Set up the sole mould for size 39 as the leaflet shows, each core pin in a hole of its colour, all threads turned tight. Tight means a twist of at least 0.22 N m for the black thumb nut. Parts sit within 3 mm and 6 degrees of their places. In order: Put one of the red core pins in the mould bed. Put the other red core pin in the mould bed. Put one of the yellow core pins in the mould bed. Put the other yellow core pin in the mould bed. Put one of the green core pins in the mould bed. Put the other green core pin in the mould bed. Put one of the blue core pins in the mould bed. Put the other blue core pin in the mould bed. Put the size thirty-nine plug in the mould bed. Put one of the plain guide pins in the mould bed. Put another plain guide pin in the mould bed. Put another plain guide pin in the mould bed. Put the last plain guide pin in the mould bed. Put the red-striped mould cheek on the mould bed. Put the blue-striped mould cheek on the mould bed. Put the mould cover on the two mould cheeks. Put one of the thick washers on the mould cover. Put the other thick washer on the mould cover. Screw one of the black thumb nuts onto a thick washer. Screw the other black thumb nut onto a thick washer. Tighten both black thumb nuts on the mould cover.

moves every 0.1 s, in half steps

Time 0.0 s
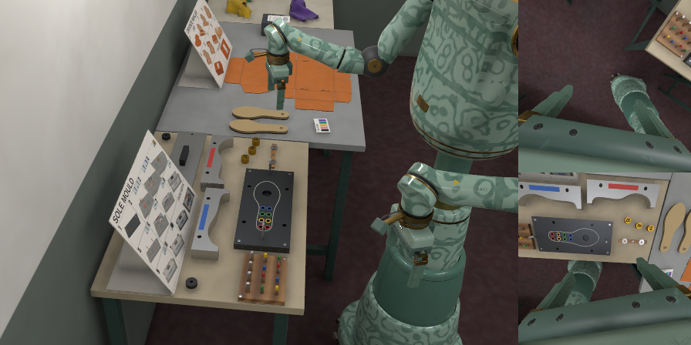C538 R521735645501600500479500598110e591692631 L584729466499600500479499598110e654660450

hold
R500498503
R496496507503498503500
R492494514509494506500
R485490524517488508500e504504516
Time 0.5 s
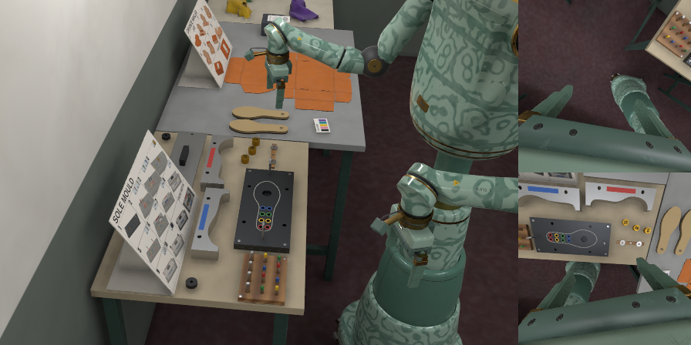C538 R520735647499600503477497597110e591692631 L583729466499600500479499598110e654661450

R478484531521482512500e506506525
R472478537527478515500e507504524 L501498501
R462470541533474521500e509504528
R455460537537468522500e509506534
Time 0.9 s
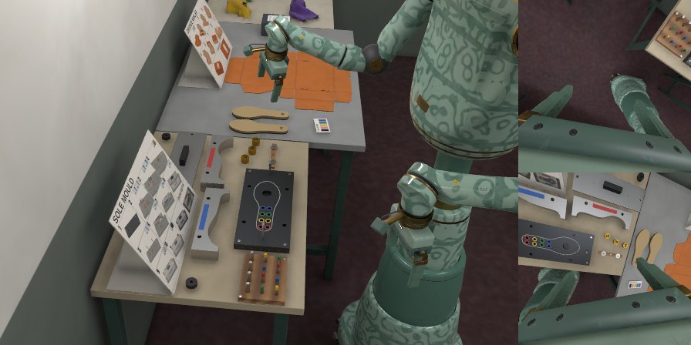C538 R513730655484596522463474589110e592693637 L583729466499600500479499598110e654660450

R449454529540462525500e510506538
R444448518544456529500e515506542
R442444502546450531500e518504548
R443442478548442531500e519502552
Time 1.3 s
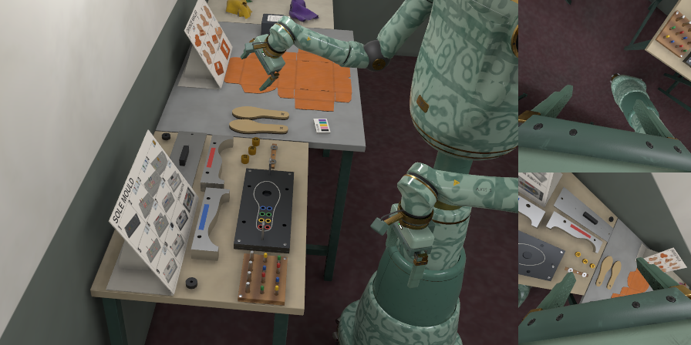C538 R501719659455579541447439559110e594694647 L584729466499600501479499598110e654660450

R448444450547436532500e522500555
R457452424546428531500e523498559
R471466413548424528500e522494561
R478478422555426523500e519488561
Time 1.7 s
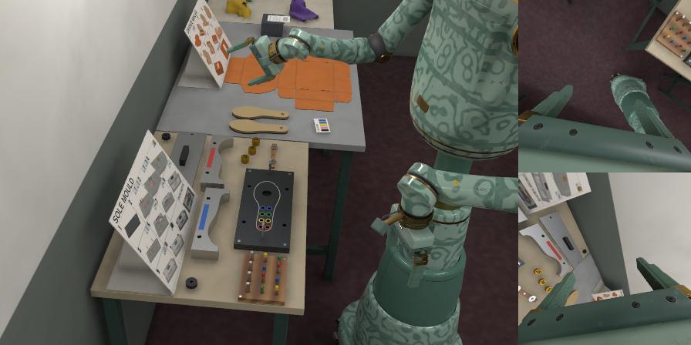C538 R492708644420551531447415502110e599694659 L584729466499600501479499598110e654660450

R478482445565428522500
R474484464572432523500
R473482473572438526500
R474482469565442527500e495480537
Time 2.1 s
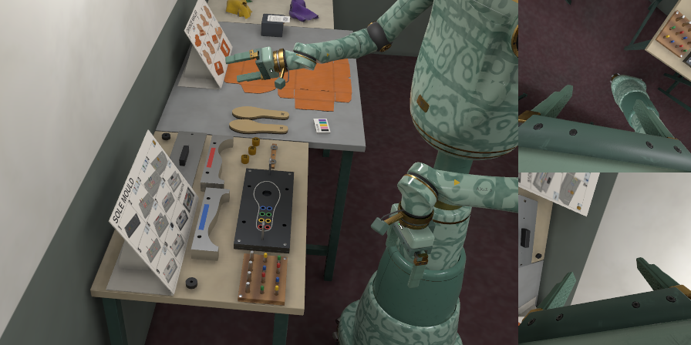C538 R486705634403525504478425437110e600689671 L584729466499600501479499598110e654660450

R480484458560442528500e493484524
R489492451555442526500
R501508448551442522500
R512526450551440516500
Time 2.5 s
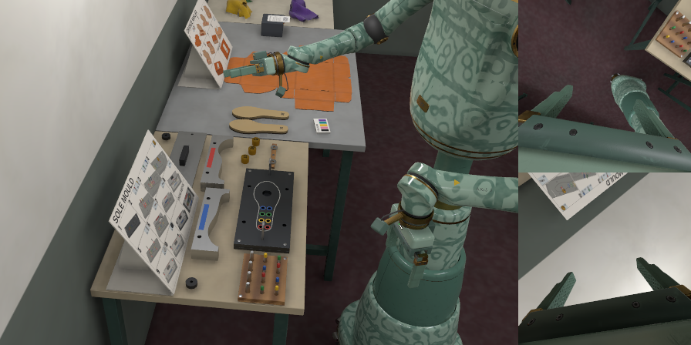C538 R484704623406511468525459412110e598686676 L584729466499600501479499598110e654660450

R525540454551440511500
R536552463552438509500
R546554464554436508500e483482512
R555544455560428511500
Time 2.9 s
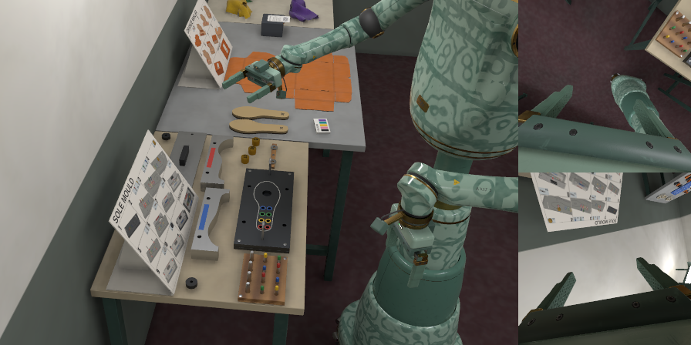C538 R492714614428524435567496426110e594682679 L584729466499600500479499598110e654660450

R559526448567418518500
R560512458572412526500e442442516
R558508484572414529500e441432518
R551510516571420527500e449430518
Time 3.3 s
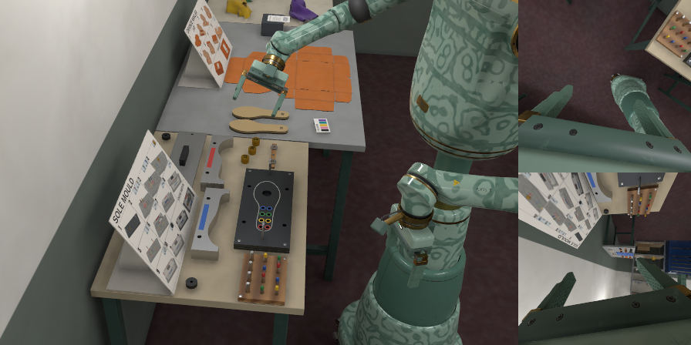C538 R505719605469554422593536488110e583670682 L583729466499600500479499598110e654660450

R542512549568428522500e459432516
R533512575567436518500e466436515
R525508592562442513500e473440516
R517504600558450509500e480444514
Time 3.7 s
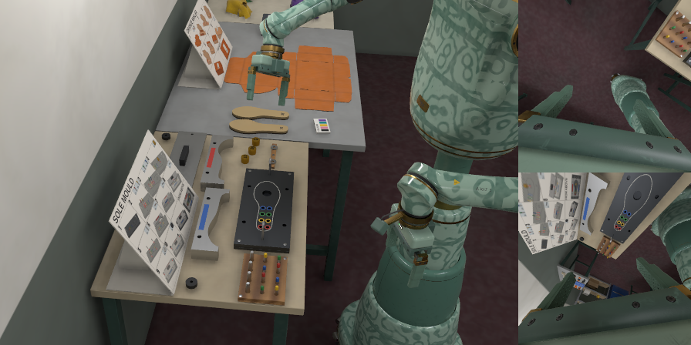C538 R513722620492585448577538552110e576656686 L584729466499600501479499598110e654660450

R510496602552458506500e485450513
R505488598548464505500e489456511
R504486593542470502500e493462510
R501484582537476500500e496470507
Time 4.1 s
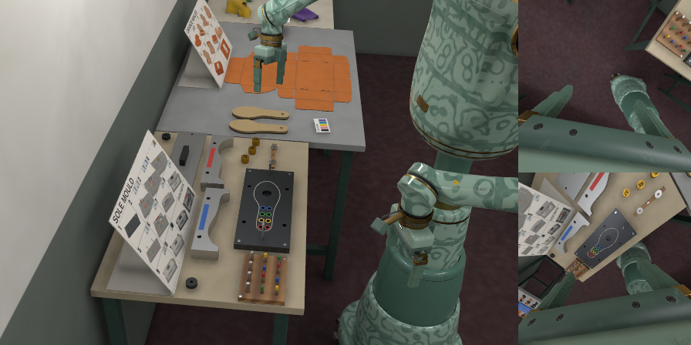C538 R515721642499598481556516581110e574646689 L584729466499600500479499598110e654660450

R501484568530482501500e496472507
R501484551523486500500
R500486537517490500500
R500494523
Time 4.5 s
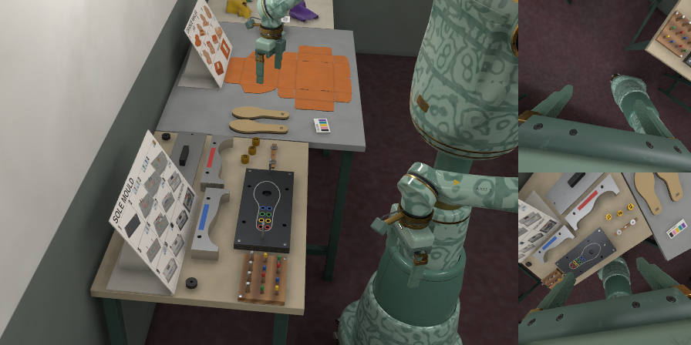C538 R515718654500600499547501589110e574642691 L584729466499600500479499598110e654660450

R500498508503498500500
hold
hold
hold
hold
